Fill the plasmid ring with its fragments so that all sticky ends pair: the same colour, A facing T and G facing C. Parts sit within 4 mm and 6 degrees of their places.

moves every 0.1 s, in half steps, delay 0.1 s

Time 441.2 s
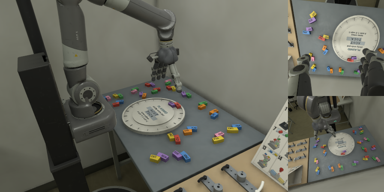C528 R518612491500600500455500589152t500408676i530590678m500590678r470590678e432502464

hold
Ri500503499r500503499
Ri500513494r500513494
Ri500521490r500521490
Ri500528482r500528482
Ri500521485r500521485
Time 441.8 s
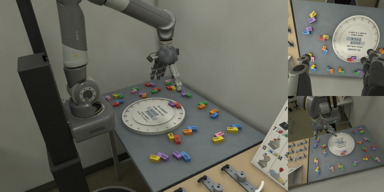C528 R518612491500600500455500589152t500408676i530606671m500590678r470606671e432502464

Ri500512490r500512490
hold
Ri500508494r500508494
Rt500501500i500507494m500499500r500507494
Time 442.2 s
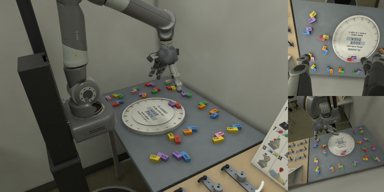C528 R518612491500600500455500589152t500407676i530618663m500590678r470618663e432502464

R499502502t500509500m500491500
R495504504t500512500m500488500
R484510516500502500500t500511500m500489500
R469518531500504500500t500509499m500490499
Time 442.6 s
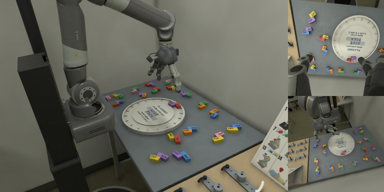C528 R517612492500600500455500589140t500416677i530625657m500580679r470625657e432502464

R451528546500506500500t500508499m500489499
R439538558500508500500t500507500m500489500
R432542567502508501500t500507500m500488500
R428544569502508501500t500507500m500488500
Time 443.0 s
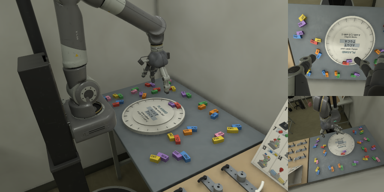C528 R506620503500600500460500592119t500425676i530625657m500568678r470625657e430502464

R426544568502508501500t500507500m500488500
R426544568503508499500t500508500m500488500
R427544571503508499500t500508500m500488500
R427544571502508501500t500509500m500495500
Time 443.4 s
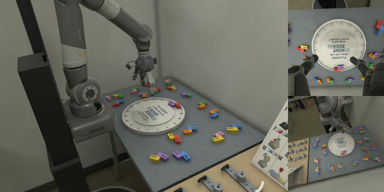C528 R490629518500600500466500594097t500433676i530625657m500553678r470625657e429502465

R427546571503508502500t500510500m500495500
R428546569503508502500t500510500
R428544569502508501500t500510500
R427544571502508501500t500509500
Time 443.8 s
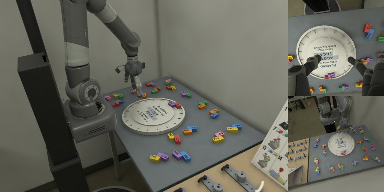C528 R474640534500600501472499596081t500443676i530625657m500547678r470625657e433503472

R427546571503508502500t500502499i500499500m500493499r500499500
R427546571504508500500t500511499i500496503m500477496r500496503
R430544570503508499500t500503500i500500499m500496500r500500499
R430544570502508501500m500507501
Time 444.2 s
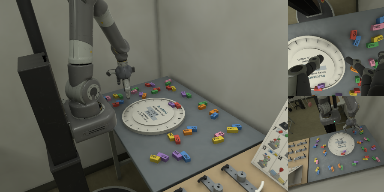C528 R457650549500600501479499598061t500451676i530622659m500535676r470622659e437506485

R434544566503508502500i500503498m500514502r500503498
R441542559503508502500t500499500
R454538545502506501500m500503500
R468534532
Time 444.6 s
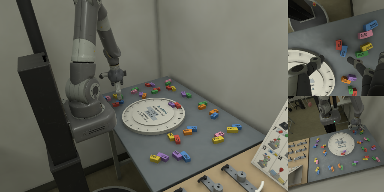C528 R443659563499600502485498599071t500452676i530626656m500546678r470626656e439511500

R480528519503502499500
R490520510
R495514504
R499510502
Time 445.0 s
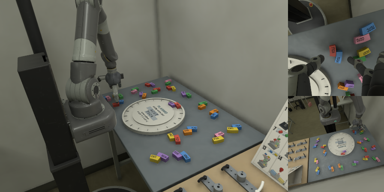C528 R439665567500600503486498599072t500451676i530625657m500546678r470625657e438515508

R503506499
R501502498
hold
hold
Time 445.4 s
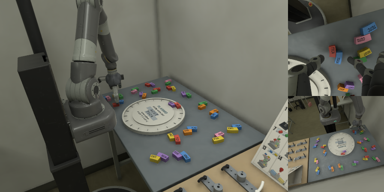C528 R440666567500600503486497599072t500451676i530625657m500546678r470625657e438516509

R500500500
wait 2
R502512501t500505500m500495500
R502524501
R502532501t500505500m500495500
R500530500t500505500m500495500
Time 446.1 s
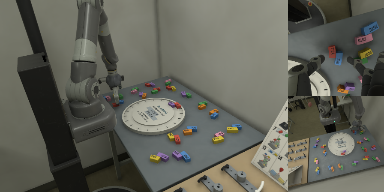C528 R440669567500600503486497599067t500454676i530625657m500544678r470625657e439517511

R500520500t500505500m500495500
R500510500t500505500m500495500
R500504500t500505500m500495500
Rt500505500m500495500
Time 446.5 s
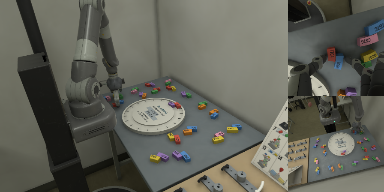C528 R440674567500600503486497599056t500459676i530625657m500538678r470625657e439519515

Rt500506500m500495500
Rt500506500m500495500
R501490498t500506500m500495500
R501478498t500502499m500496499
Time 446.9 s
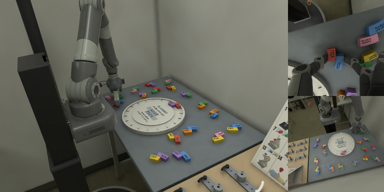C528 R440674567500600503486497599047t500464676i530625657m500534678r470625657e439520515

R504464498500502500500t500505498i500497503m500490497r500497503
R512456495500506500500t500509497i500492506m500484495r500492506
R533454487500516500500i500491508r500491508
R554460478499526502500t500510497i500492506m500485496r500492506
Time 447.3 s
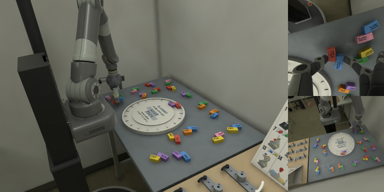C528 R441667567500600503488497599044t500465676i530622659m500532678r470622659e439516509

R578474469499536502500i500492506r500492506
R596488461500546500500t500510498i500492506r500492506
R604496456500550500500i500492505r500492505
R606500455500552500500i500492505r500492505
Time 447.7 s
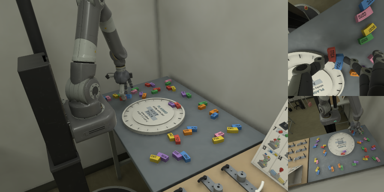C528 R457661560500600503515497599044t500465675i530612667m500532678r470612667e442512501

R608500456498552499500
R607500458498550499500i500493504r500493504
R605500457500550500500
R605500457500552500500
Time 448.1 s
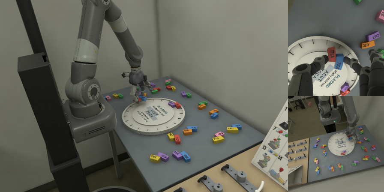C528 R481661551501600502552498585044t500465676i530604672m500532678r470604672e449513498

R605500457499552497500i500497502r500497502
R605500457499550497500e528514507
R606500455498550499500
R605500457500550500500i500500499r500500499
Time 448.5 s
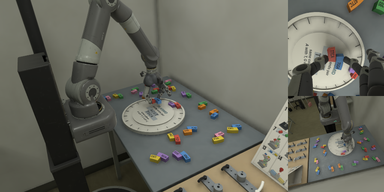C528 R504661541502600502581497558044t500465676i530600675m500532678r470600675e456515498

R600502458501548498500
R591504462499544497500
R572508470498536499500i500497501r500497501
R554510478500526500500
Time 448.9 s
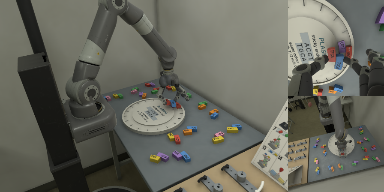C528 R526661532502600501597498525044t500465676i530599674m500532678r470599674e465520500

R533508487501516498500
R517506491501508498500
R506504497
hold
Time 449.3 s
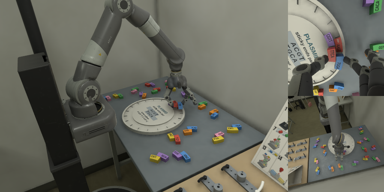C528 R535663528502600501599498511044t500465676i530596676m500532678r470596676e470523501

R500500500498500499500
hold
R499500502
hold
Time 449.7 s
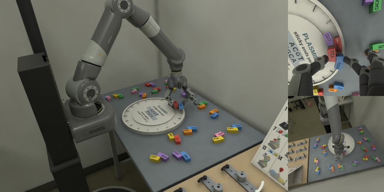C528 R535663528503600500599497511044t500465676i530596676m500532678r470596676e470523501

hold
R498502499
R497506498
R497516498
R498522499
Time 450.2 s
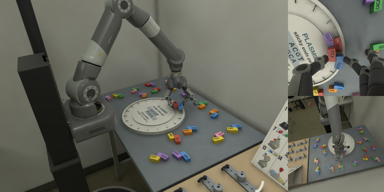C528 R534664528503600500599497511044t500465676i530596676m500532678r470596676e470523501

R500522500
R501518503
R502512501
R500506500
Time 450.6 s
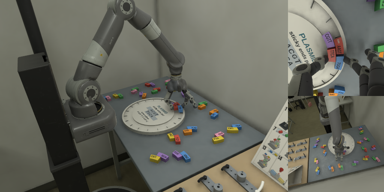C528 R534669528502600500599498511044t500465676i530596676m500532678r470596676e473526503

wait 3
Rt500505499m500492498
R500504500t500499500m500499500
Rt500498500m500501500
Rt500497500m500502500
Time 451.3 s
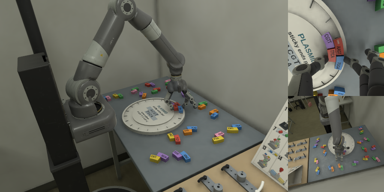C528 R534669528502600500599498511045t500465676i530596676m500534678r470596676e473526503

R498502499t500496500m500503500
R498498499t500491501i500508496m500508500r500508496
R498492499t500484500i500518490m500512500r500518490
R501486498t500487500i500520488m500510500r500520488
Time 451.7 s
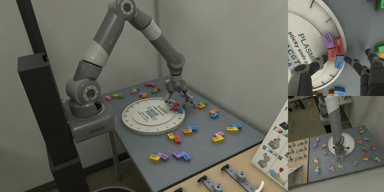C528 R534669528502600500599498511055t500460676i530599674m500539678r470599674e473526503

R505478496500498500500t500493500i500518488r500518488
R511470493500494500500i500513490r500513490
R529468477500482500500i500509493r500509493
R548474461500470500500
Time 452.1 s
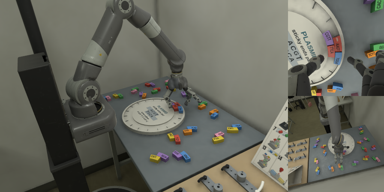C528 R536664527503600500599497515073t500451676i530620661m500546678r470620661e471524501

R570486441502460501500i500503498r500503498
R586494430502450501500
R592498424500446500500
R595498423500444500500i500501499r500501499
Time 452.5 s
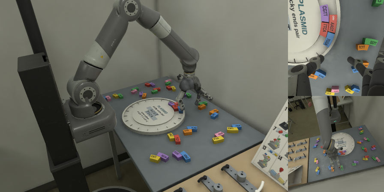C528 R552661513502600501588498547073t500451676i530623658m500546678r470623658e479525492

R595500423500444500500i500502498r500502498
R595500423501444498500
R593500422501444498500
R592502424501444498500r500503497
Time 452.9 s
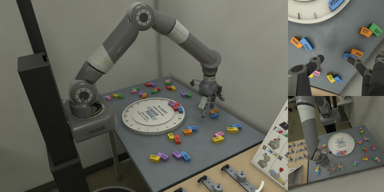C528 R573661497501600502561497580073t500451676i530623659m500546678r470623659e493532480

R590508427500446500500i500503497
R585514431498450499500
R572520442499458497500
R555524456501466498500
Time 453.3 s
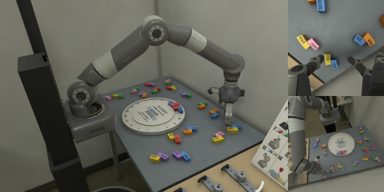C528 R592663481500600502525498597073t500451676i530622659m500546678r470623659e505545469

R535524471501478498500
R521520484501488498500
R508510493499494497500
R504504498
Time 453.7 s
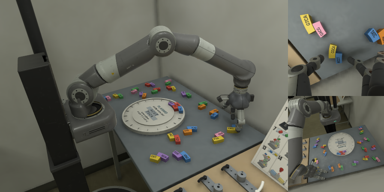C528 R599668475500600503510497599073t500451676i530622659m500546678r470623659e511555464

hold
hold
hold
R497510501t500505500i500502498m500495500r500502498
R495518501500502500500
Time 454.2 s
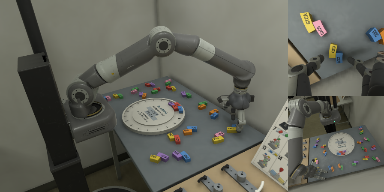C528 R600668475501600503510497600073t500451676i530622659m500546678r470623659e511556464

R496524500t500505500m500495500
R497522501t500505500i500503497m500495500
R497518501t500505500m500495500
R500510500t500505500m500495500
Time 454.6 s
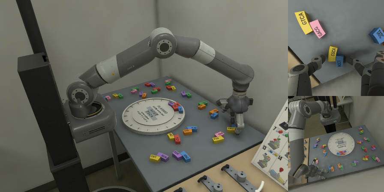C528 R599673475500600503510497599061t500456676i530621660m500541678r470622660e512557464

Rt500505500m500495500
Rt500505500m500495500
Rt500505500m500495500
R500498500t500505500m500495500
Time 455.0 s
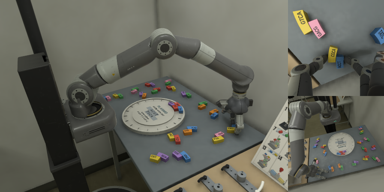C528 R599674475500600503510497599051t500461676i530621660m500535678r470622660e512558464

R500490500t500505500m500495500
R499480502t500501500m500498500
R495466504500498500500t500504499i500502498m500493498r500502498
R487456506500492500500t500508498i500498501m500487496r500498502
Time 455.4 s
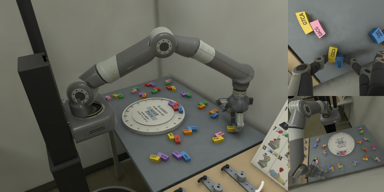C528 R599671475501600503510497599046t500464676i530621660m500533679r470622660e512557464

R471452518500482500500t500510497i500494505m500484495r500494505
R450460531499470502500i500493505r500492506
R429474544499454502500t500511497i500494504m500485496r500491507
R414488554500444500500i500495503r500493505
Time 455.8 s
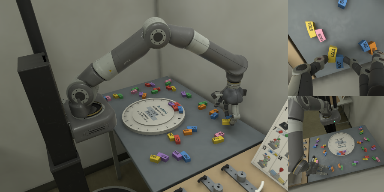C528 R591662480500600502492498600044t500465676i530613667m500532678r470615665e506547464

R406496559502440501500t500510498i500493505r500493505
R403498560501438503500i500492505r500496502
R403500560499438502500r500497502
R404500563499438502500i500499500r500498501
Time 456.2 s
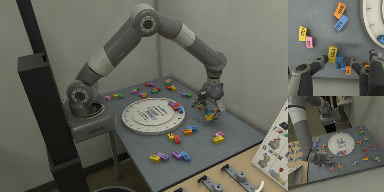C528 R570661493499600502448497585044t500465676i530605672m500532678r470607671e497534465

R403498560499440502500i500499500r500496502
R403498560502440501500i500498501r500497502
R410502557502442501500i500495502r500496502
R418504550499448502500i500495502r500496502
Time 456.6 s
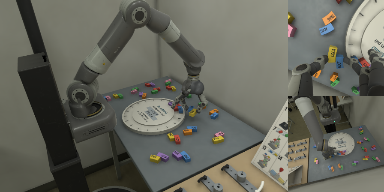C528 R549661506499600502415498552044t500465676i530602673m500532678r470604672e488526467

R435508541499458502500i500496502r500498501e483488518
R452510532501470503500i500495502r500497501
R468510519501480503500
R483508509502490501500
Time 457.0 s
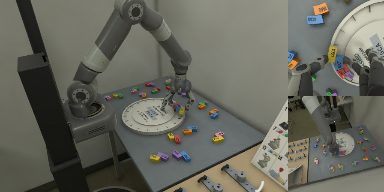C528 R535663515498600501403498525044t500465676i530596676m500532678r470600674e484523470

R493504505502496501500r500496501
hold
Rr500496502
hold
hold
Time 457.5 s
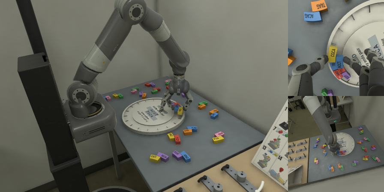C528 R534663516497600501403497522044t500465676i530594676m500532678r470595676e484523470

R500504500
R499508502
R499516502
R497522501
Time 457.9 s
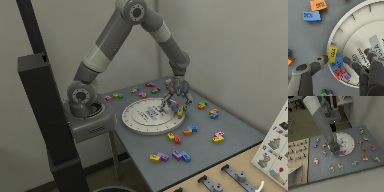C528 R534665516497600501403497522044t500465676i530594676m500532678r470594677e485523471

R500522500
R500518500
R500512500
R500506500
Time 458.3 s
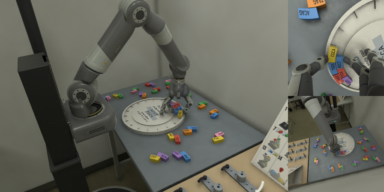C528 R534669516497600501403497522044t500465676i530594676m500532678r470594677e487526472

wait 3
R500502500t500505499m500492498
Rt500501500m500499500
Rt500498500m500502500
Rt500497500m500503500
R500500500t500496500m500504500
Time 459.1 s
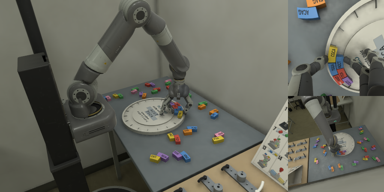C528 R534670516497600501403497522046t500464676i530594676m500533678r470594677e488526472

R500496500t500492500i500509496m500509500r500509496
R500492500t500486500i500517491m500514500r500517491
R497486501t500490500i500517491m500510500r500521487
R494476503i500516490r500519487
